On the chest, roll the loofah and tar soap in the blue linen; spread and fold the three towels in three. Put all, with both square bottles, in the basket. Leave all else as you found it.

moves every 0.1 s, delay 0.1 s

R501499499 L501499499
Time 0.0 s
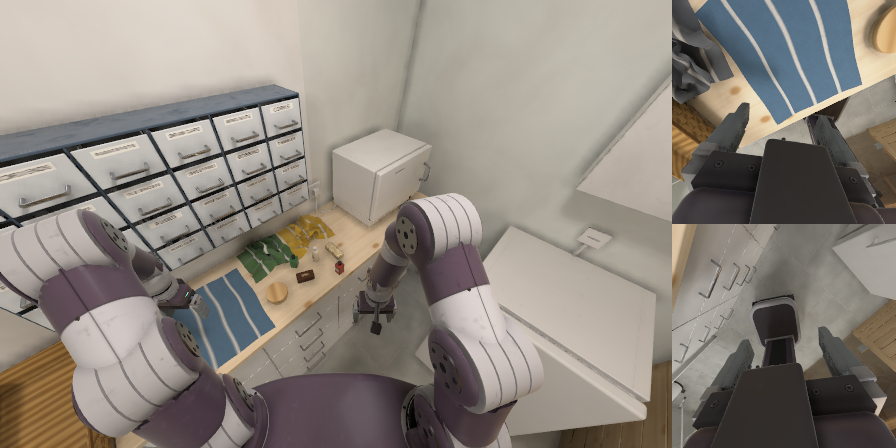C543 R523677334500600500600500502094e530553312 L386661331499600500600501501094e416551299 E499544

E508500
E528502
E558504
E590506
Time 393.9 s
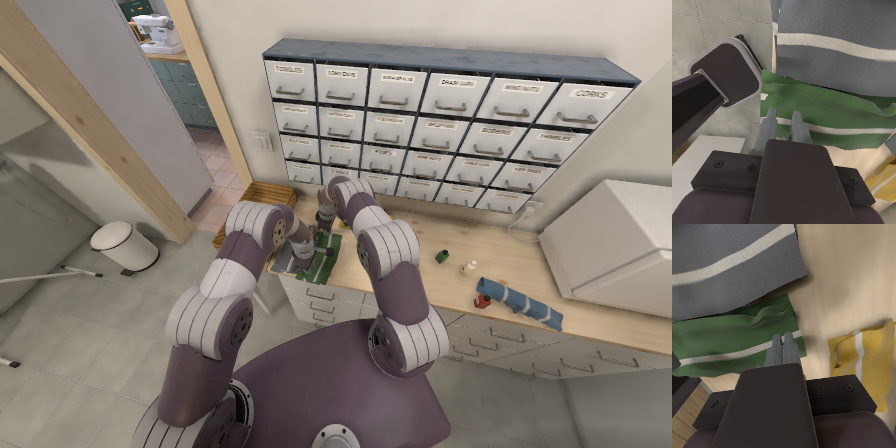C551 R485697401496600505536497593010e505593349 L470695359503600500536499593023e459581320 E480552

R502494499503515499500 L504495498501515502500
R503495499503516499500 L505496498501516502500
R503495500503517499505 L505496498501517502500
R503496499503518499500 L505496499502518502500
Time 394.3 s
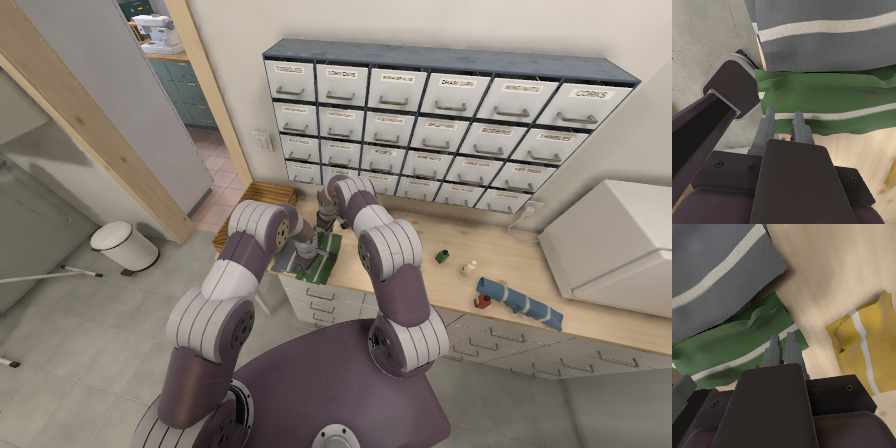C551 R486695401498600509555493584015e505590348 L472694359500600501555499583026e460580319 E480552

R503497499503518500500 L505497499502517502500
R503496499503517500500 L505497498502517502500
R503496499503517500505 L505497498502517502504
R503496499503516500500 L505497498502516502500
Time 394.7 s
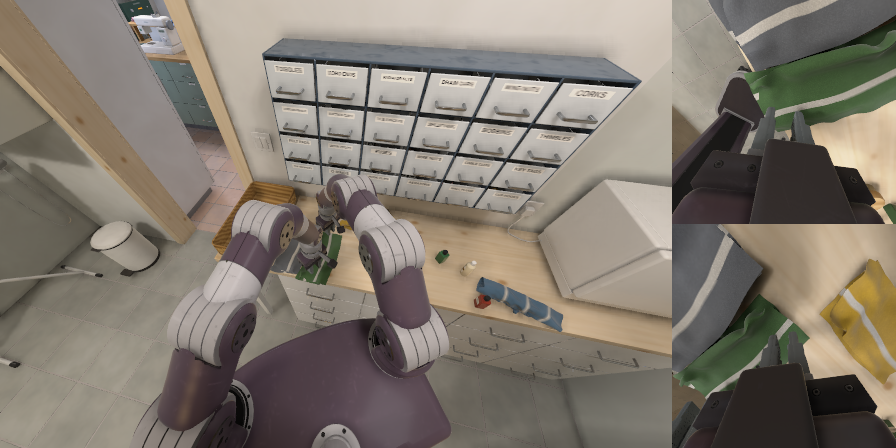C551 R487694401501599513575490565020e505588347 L474693358498600504575499566026e463579318 E480552

R503497498502515500500 L504497498501515502500
R502497499502514501500 L504497498501514502500
R502496499502513501504 L504497498501513501500
R503496499502513501500e502501496 L503497498502514501500e501499500
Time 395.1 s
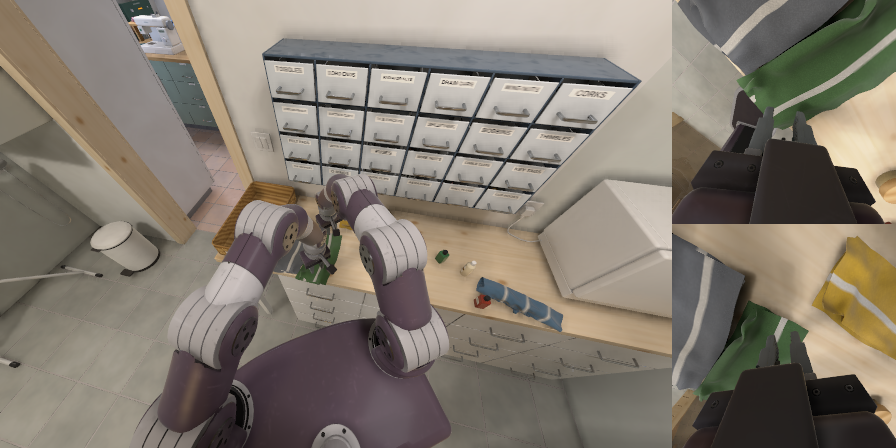C551 R488693401504599516588489546024e505587346 L476692358496600507588500547030e465578317 E480552

R502497499502514502500 L503496498502514501500
R503496499502514502500 L504496499502513500500
R503497499502513502504 L504497498502513500500
R502497500502513502500 L503498498502513500500
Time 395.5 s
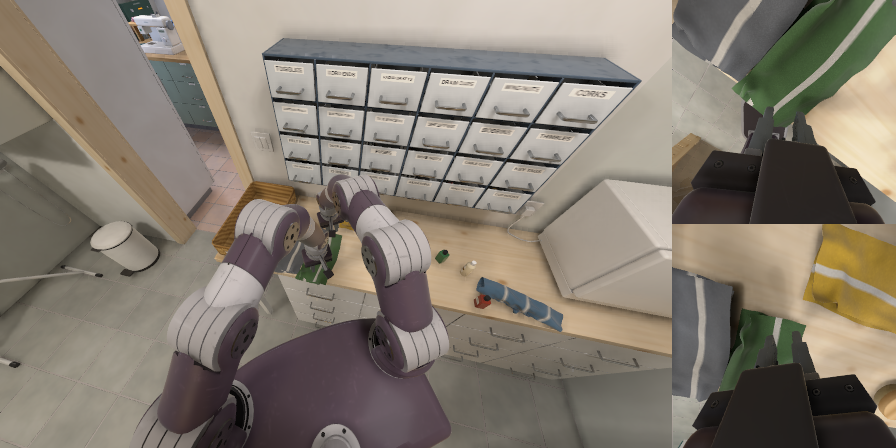C551 R490691401504598518596491526028e506586344 L478690358497599510596500528030e466576316 E480552

R503497499503513502500 L503497499501514500500
R503497499503513502500 L504497498501514500500
R503497499503513502500 L504497498502513500500
R503497500503513502500 L504498498503513500500
